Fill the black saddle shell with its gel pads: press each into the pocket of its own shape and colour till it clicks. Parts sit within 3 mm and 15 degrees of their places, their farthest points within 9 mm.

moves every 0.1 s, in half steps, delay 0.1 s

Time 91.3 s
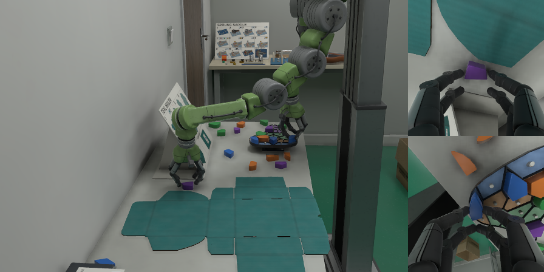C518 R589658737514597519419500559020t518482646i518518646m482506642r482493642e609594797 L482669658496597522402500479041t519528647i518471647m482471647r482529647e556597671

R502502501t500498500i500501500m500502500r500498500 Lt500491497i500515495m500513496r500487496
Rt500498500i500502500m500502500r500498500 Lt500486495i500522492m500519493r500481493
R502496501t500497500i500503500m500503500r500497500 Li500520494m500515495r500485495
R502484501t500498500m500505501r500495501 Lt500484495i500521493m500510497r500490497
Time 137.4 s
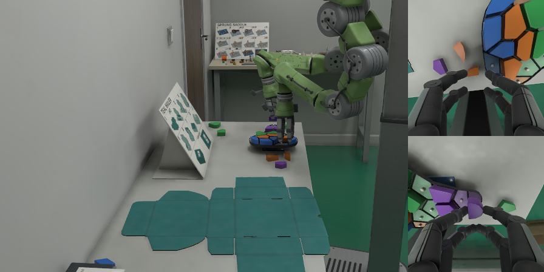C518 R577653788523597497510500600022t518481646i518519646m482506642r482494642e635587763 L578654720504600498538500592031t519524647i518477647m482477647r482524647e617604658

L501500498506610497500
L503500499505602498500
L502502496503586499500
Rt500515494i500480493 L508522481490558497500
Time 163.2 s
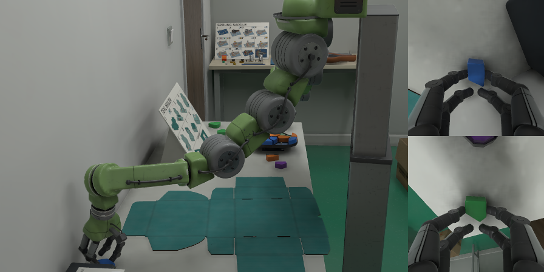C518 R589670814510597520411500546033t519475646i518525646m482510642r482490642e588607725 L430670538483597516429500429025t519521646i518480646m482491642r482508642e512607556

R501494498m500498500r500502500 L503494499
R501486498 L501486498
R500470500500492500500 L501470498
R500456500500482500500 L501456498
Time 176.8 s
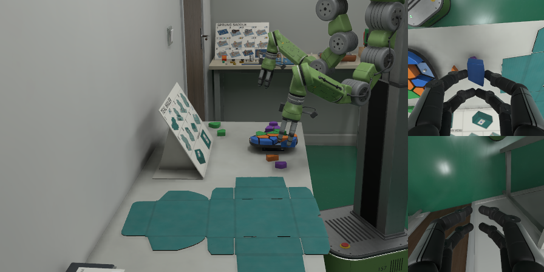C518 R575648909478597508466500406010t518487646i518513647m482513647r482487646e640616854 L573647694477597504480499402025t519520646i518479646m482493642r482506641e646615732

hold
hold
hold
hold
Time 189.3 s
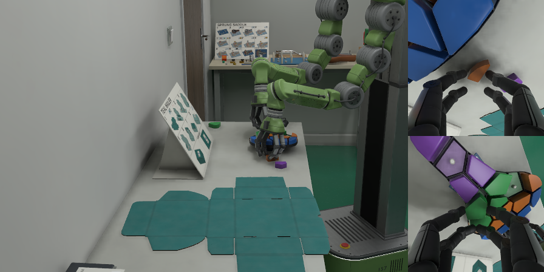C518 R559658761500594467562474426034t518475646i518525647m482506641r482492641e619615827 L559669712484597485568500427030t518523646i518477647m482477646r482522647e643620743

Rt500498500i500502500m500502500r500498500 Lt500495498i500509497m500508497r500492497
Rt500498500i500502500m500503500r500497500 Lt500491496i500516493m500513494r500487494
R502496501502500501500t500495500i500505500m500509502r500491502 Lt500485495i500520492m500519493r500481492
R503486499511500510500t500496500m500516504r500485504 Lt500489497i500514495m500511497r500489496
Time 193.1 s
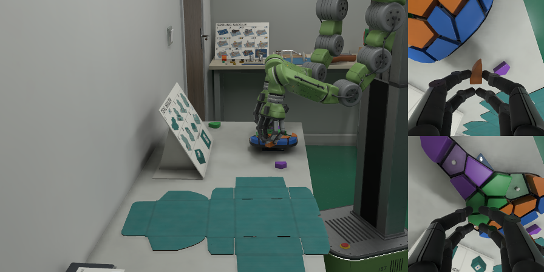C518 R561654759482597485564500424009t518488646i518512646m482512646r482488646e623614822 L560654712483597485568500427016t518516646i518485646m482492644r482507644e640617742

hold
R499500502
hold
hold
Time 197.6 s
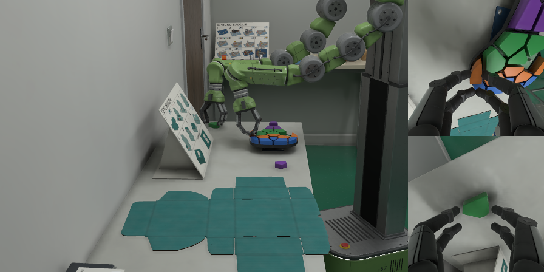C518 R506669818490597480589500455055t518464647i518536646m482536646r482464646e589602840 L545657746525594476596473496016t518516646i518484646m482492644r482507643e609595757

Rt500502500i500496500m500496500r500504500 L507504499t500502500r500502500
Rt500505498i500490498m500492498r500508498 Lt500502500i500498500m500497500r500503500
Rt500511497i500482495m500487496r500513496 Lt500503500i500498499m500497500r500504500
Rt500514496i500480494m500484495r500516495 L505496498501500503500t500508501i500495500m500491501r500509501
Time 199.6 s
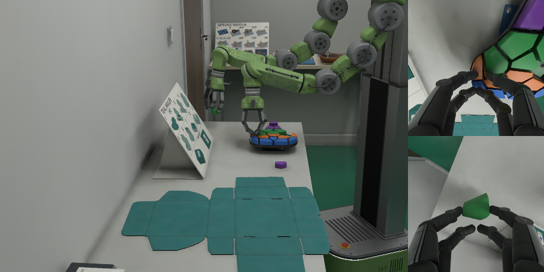C518 R505652820479597490543500410044t518470646i518531646m482509641r482491641e593603839 L547657746498597478600501495010t517523645i518497643m482495647r482507646e624609756

R495504502501540498500 L510548494t501487498
R492504503501540498500 L503540495t501493500i500499499m500508493r500489493
R492506503501540498500 L499512497t501493500i500500499m500510492r500487492
R492504503500538500500 L496482500t501492500i500501498m500511491r500487491
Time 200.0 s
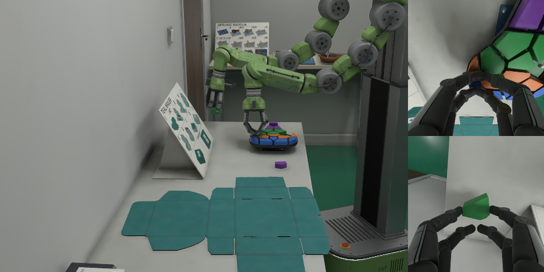C518 R505652822477597497515500401044t518470646i518531646m482509641r482491641e593603837 L549657745500598479600499494000t517518642i518505640m482495646r482506645e623609755

R496502500500524500500 L495476502495498504500i500503498
Lt500497500i500501499m500508495r500492495
Lt500505502i500492504m500497501r500503501
Lt500502503i500486506m500491503r500509503
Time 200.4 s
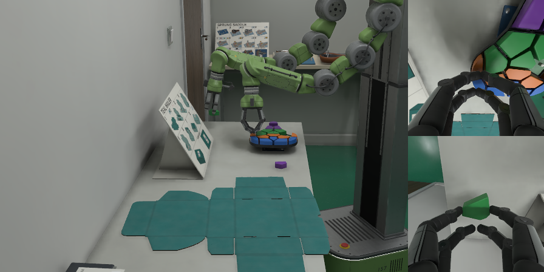C518 R503653822477597500501500400044t518470646i518531646m482509641r482491641e593604837 L547655746500597477600499495000t518514644i518502641m482494644r482506643e623609756

L504496497t500500502i500488505
Lr500505502
R498502499 Lt500496501m500498501
R498502499 Lt501500500i500500499m500499500r500502500
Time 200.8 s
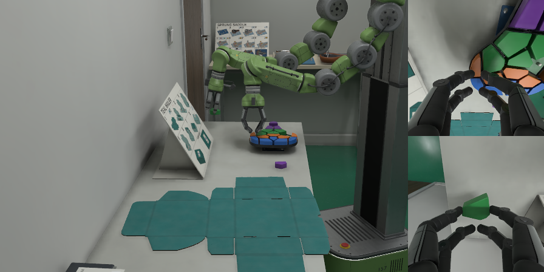C518 R504653822477597500501500400044t518470646i518531646m482509641r482491641e593604837 L547654746499597477600500495010t518515646i518489647m482486647r482514646e624609756

Lt500495498i500508497m500508497r500493497
Lt500497500i500499500m500502500r500499500
Lt500496499i500504499m500504498r500496499
Lt500493497i500509496m500509496r500491496
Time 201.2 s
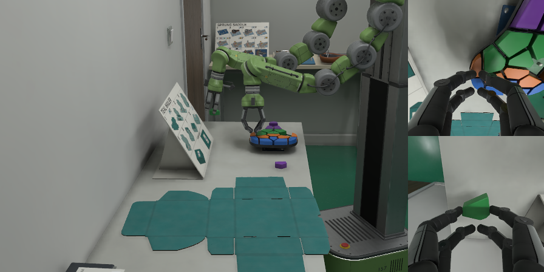C518 R503653822477597500501500400044t518470646i518531646m482509641r482491641e593604837 L547654746499597477600500495003t518511646i518492645m482490646r482511645e624609756

Lt500494497i500509496m500508496r500492496
L503498499t500499500i500501500m500502500r500498500
Lt500500502i500499503m500499503r500502503
L503502499t500499502r500501503
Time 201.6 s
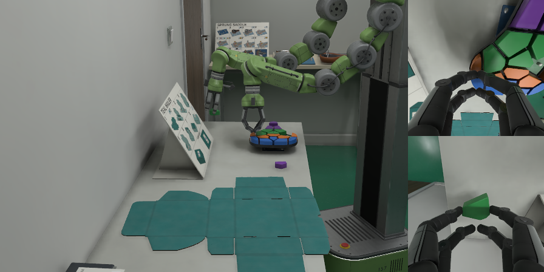C518 R503653822477597500501500400044t518470646i518531646m482509641r482491641e593604837 L547654746499597477600500495000t518509645i518495644m482493644r482508644e624609756

L503510499t500497501i500502502m500501502r500499502
L504514500t500495500i500502500m500503500r500496500
L505518498t500498499i500503498m500502499r500498499
L506526497t500493497i500510496m500509496r500492496
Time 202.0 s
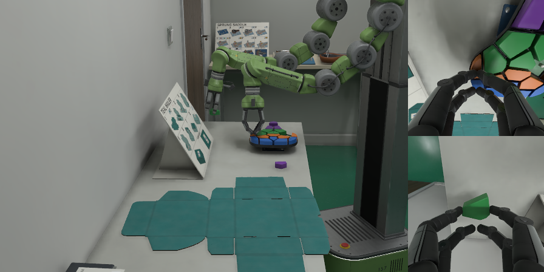C518 R503653822477597500501500400044t518470646i518531646m482509641r482491641e593604837 L547656746499597477600500495000t518508647i518495647m482493647r482507647e624609756

L506536497i500510496r500492496
L509546496
L509550496
hold
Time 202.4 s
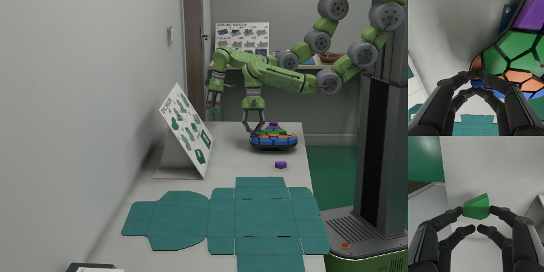C518 R504653822477597500501500400044t518470646i518531646m482509641r482491641e593604837 L547657746497597478600502495000t518509647i518497645m482495646r482507646e624609756

L512546495t501490496i500508497m500509496r500491496
Li500510497m500510495r500490495
Lt500488496i500511496m500511495r500488495
L511526497t500492497i500507498m500508496r500492496
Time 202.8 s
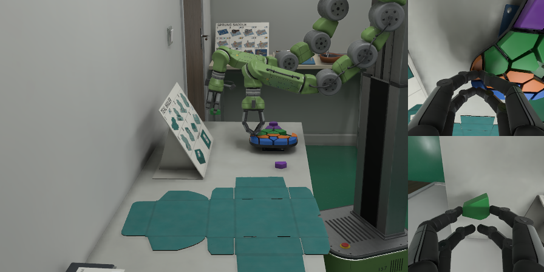C518 R504653822477597500501500400044t518470646i518531646m482509641r482491641e593604837 L547657745497598479600502496000t518510646i518497644m482495646r482506646e624609755

L511494497t501504500i500492502m500493500r500506500
L515476485499504497500t501520501i500475503m500477501r500522501
L520472466506510501500t500525501i500470502m500472501r500527501
R509492500 L533480445515516501500t500519500
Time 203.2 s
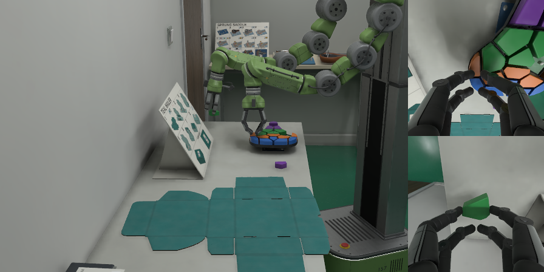C518 R502654822477597500501500400044t518470646i518531646m482509641r482491641e593604837 L548655743499598479600500494020t519520647i518484647m482483646r482517646e625610755

L545490424521520500500
L545496411521520500500
L543502405521520500500
R509498491500504500500 L542508407522520498500
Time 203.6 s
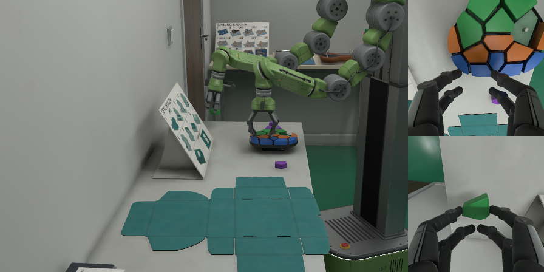C518 R504653822477597500501500400044t518470646i518531646m482509641r482491641e593604837 L557653728496600494598502480051t519534647i518466647m482466647r482534647e631613746

R526492477500510500500 L541512409522522498500
R549486458500514500500 L536512431516534499500
R568482439500518500500 L521504464507558504500
R580482429500520500500 L509498491499582506500
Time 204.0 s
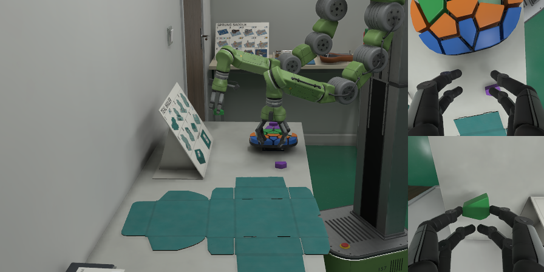C518 R510651816477597501494500400044t518470646i518531646m482509641r482491641e597606835 L564655712497600508591506460052t519534647i518466647m482466647r482534647e635613736

R581486428500520500500 L502498501495600509500
R581490428500520500500 L501500503495610509500
R579492427501520498500e540502476 L501500503495612509500e497496501
R582492426499520497500 L500498500497614510500
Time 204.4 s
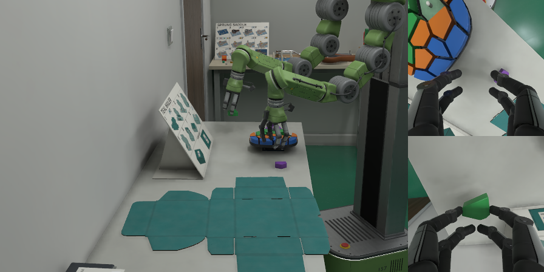C518 R527648801476597505479500402044t518470646i518531646m482509641r482491641e607610830 L564655712497600508541508409052t519534647i518466647m482466647r482534647e635612736

R582494426499518497500 L500498500497614510500
R582496426500518500500 L502500501495614509500
R581498428500520500500 L504498502495614509500
R581498428500520500500 L504498502497612510500
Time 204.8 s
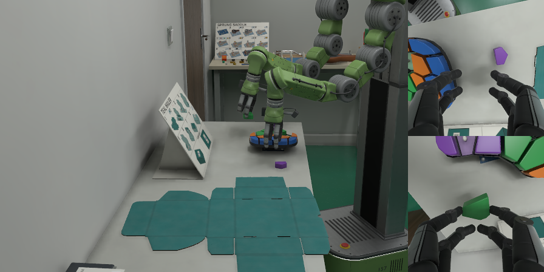C518 R544647785477597509466500406044t518470646i518531646m482509641r482491641e615611825 L564655712497600508461506408052t519534647i518466647m482466647r482534647e635611736

R581500428498520499500 L502498501497612510500
R583504428498520499500 L502500501495606509500
R582508430499518497500 L502498501496596507500
R581510428501518498500 L510506485503574506500
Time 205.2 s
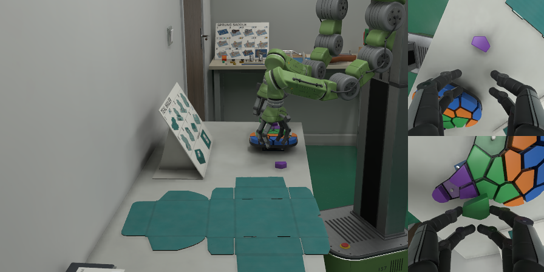C518 R561648770479597511452500412044t518470646i518531646m482509641r482491641e621611819 L564655712497600508408500462052t519534647i518466647m482466647r482534647e636609736

R581514428500520500500 L526520450513546505500
R572518436498518499500 L532532435519526503500
R557522451498516499500 L527536444520518501500
R536518469498512499500 L517528468513512500500
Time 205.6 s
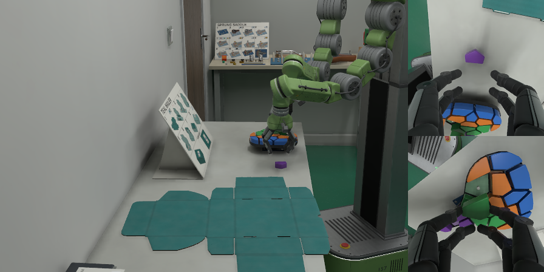C518 R576651756481597514441500419044t518470646i518531646m482509641r482491641e626610812 L569660702498598518400499493052t519534647i518466647m482466647r482534647e636607731

R517508489 L506512489
R504500502498502499500 L502500501500502500500
hold
L503498504
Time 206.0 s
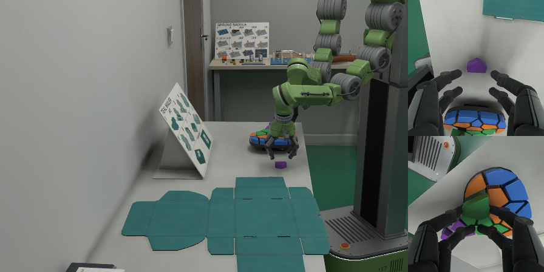C518 R579653753482597515438500422044t518470646i518531646m482509641r482491641e627611810 L570663699499597523400500498052t519534647i518466647m482466647r482534647e636607727

hold
hold
hold
hold
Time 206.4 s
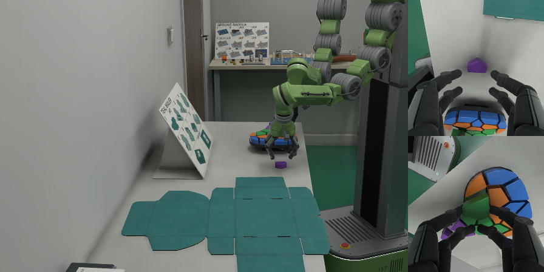C518 R580653753482597515438500422044t518470646i518531646m482509641r482491641e627611810 L570663699499597523400500497052t519534647i518466647m482466647r482534647e636607727

R501496507 L499498506
hold
hold
hold
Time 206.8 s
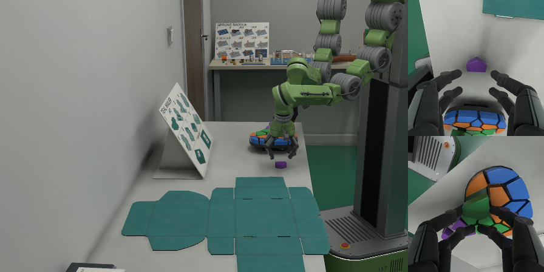C518 R579653753482597515438500422044t518470646i518531646m482509641r482491641e627611810 L570663700499597523400500497052t519534647i518466647m482466647r482534647e636607727

R504504502495500509500 L499508502
R506512506491500518500 L498520504
R510518507489502521500 L499526506
R509516505490502519500t500512497i500482496 L500526504t500497500i500503500m500503500r500497500
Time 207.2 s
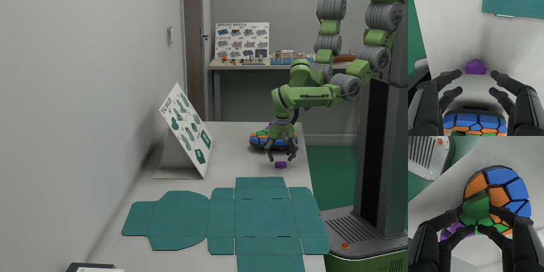C518 R580656754472596510438490422044t518470646i518531646m482509641r482491641e630615814 L569667700499597523400500497052t519534647i518466647m482466647r482534647e635607727

R505512503493500512500t500504499i500494499 L502518501t500492500i500509500m500508500r500492500
R503508504t500499500i500501500m500501500r500499500 L502510501t500488500i500512500m500512500r500488500
R501504503t500499500i500501500m500502500r500498500 Lt500496499i500506499m500506499r500494499
Rt500498500i500502500m500503500r500497500 Lt500493498i500512497m500510497r500490497
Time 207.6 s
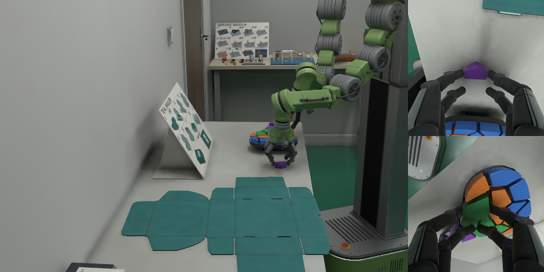C518 R580657754467594508438485423048t518468647i518532646m482510641r482491641e633617817 L569670700499597523400500497040t519527647i518471647m482474647r482526647e635608727

Rt500498500i500502500m500503500r500497500 Lt500488495i500520493m500515494r500485494
R500498500501500498500t500495500i500506500m500509502r500491502 Lt500487496i500520494m500515495r500485495
R497490501503500490500t500494500i500509500m500518504r500481504 Lt500484495i500522493m500512496r500488496
R496480500505500482500t500503500i500499501m500506505r500494505 Lt500484496m500506499r500494499
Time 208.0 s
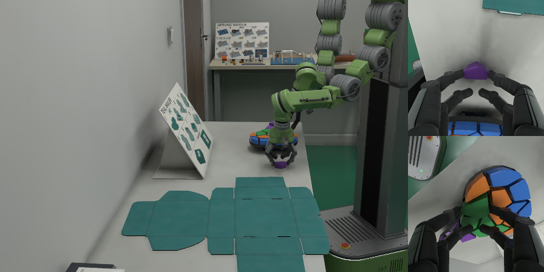C518 R580657754468595508438486423052t518464647i518533646m482516642r482485642e632617817 L569670700499597523400500497038t519527646i518473646m482489641r482511641e635608727

R494482499505500478500t500511500i500490501m500502504r500498504 L502494501
R494490499505500478500t500512500i500488500m500493502r500507502 L501486503t500485496
R496498500505500487500t500512500i500488500m500496501r500504501 L501470503500502500500
Rt500509500i500491500m500498500r500502500 L501456503500506500500
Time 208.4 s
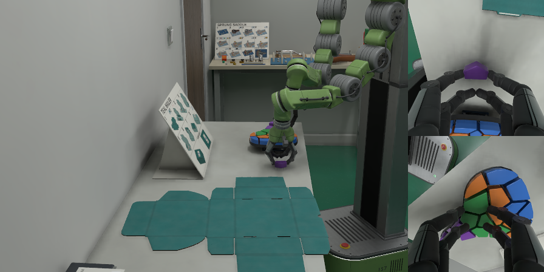C518 R579655753483598512437498422037t518474647i518527647m482520647r482480647e627613812 L569668700499597523400500497038t519527646i518473646m482493641r482508641e635608727

R502500501502500501500t500504499i500493498m500493498r500508498 L503446504500510500500
R502500501502500501500t500502500i500498500m500497500r500503500 L503442504500512500500
R502500501504500502500t500502500i500498500m500499500r500501500 L504452502501512498500
R500500500t500506499i500493498m500494498r500506498 L504466502501512498500
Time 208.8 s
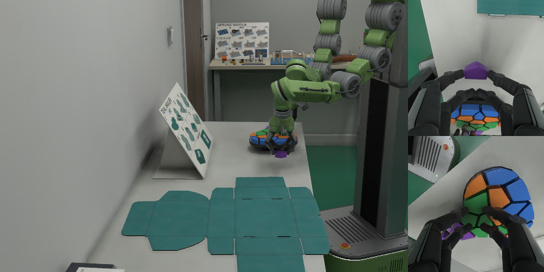C518 R579655753483598514437500422024t518480646i518520646m482515646r482485646e626612811 L570658700500597522400499504038t519527646i518473646m482493641r482508641e635605727

Rt500502500i500498500m500501500r500499500 L502480501500508500500
Rt500502499i500497499m500497499r500502499 L501492503
Rt500500501i500500501m500503501r500496501
Ri500500501
R503500504
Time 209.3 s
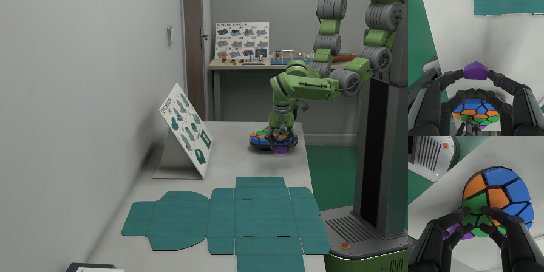C518 R579655753482597514437500422016t518484646i518516646m482514646r482486646e626612810 L570655700502597523400500509038t519527646i518473646m482493641r482508641e634603727

R503506504
R501516503
R501522503
R503534508
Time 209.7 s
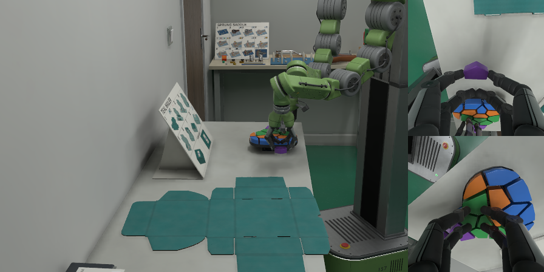C518 R579656753482597514437500422017t518483647i518516646m482515646r482484646e626612810 L570654700502597523400500509038t519527646i518473646m482493641r482508641e634602727

R502538510
R502542510t501501500i500500501m500499500r500501500
Rt501505499i500492498m500492497r500508497
Rt501511497i500486495m500485494r500515494
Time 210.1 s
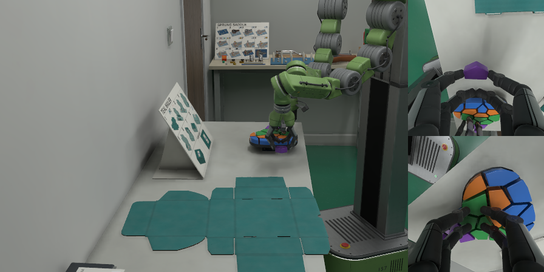C518 R579657753483598512437499422017t518482646i518515646m482515646r482484646e626612810 L570654701502597522400500509038t519527646i518473646m482493641r482508641e634602727

R503540511t501514496i500481493m500482492r500518492
Ri500486494
R499530506m500491496r500509496
R496504503t501504501i500504502m500498499r500502499
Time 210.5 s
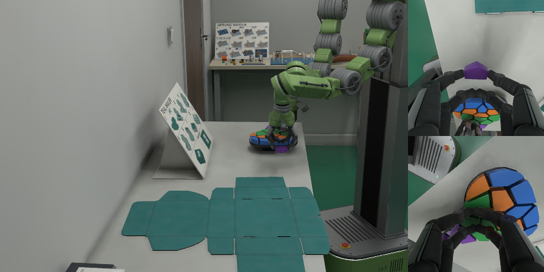C518 R580657754484598513438500422000t517487643i518500640m482505643r482494643e626612810 L570654701502597522400499509038t519527646i518473646m482493641r482508641e634602727

R494476503t501498503i500512505m500507502r500494502
R479464514t501487503i500523506m500519504r500482504
R466464530500502504500t500483502i500524504m500521503r500479503 L502494505
R451472551i500517502m500516502r500484502 L507486526
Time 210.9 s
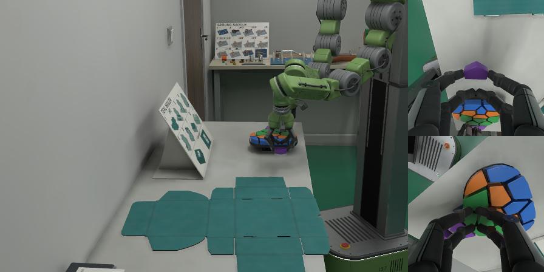C518 R577654754483598514437501422010t518485645i518511644m482512644r482488645e626612811 L569655700502597523400500509038t519527646i518473646m482493641r482508641e634603726

R433474562 L507480551
R422476567 L505478575
R418482565 L503478592
R418486565 L503482601501502498500
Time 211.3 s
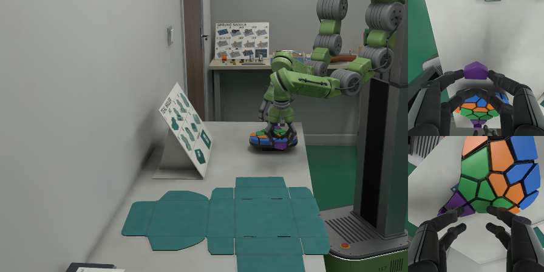C518 R564649766482597514437500423039t518472646i518527646m482527646r482473646e621610815 L570652709501597522400499509038t519527646i518473646m482493641r482508641e636604731

R421486564e479498509 L505486602e520500544
R420488566e479500509 L506488605e521494543
R420490566e477500508 L508488606e520496540
R420492566 L507492603
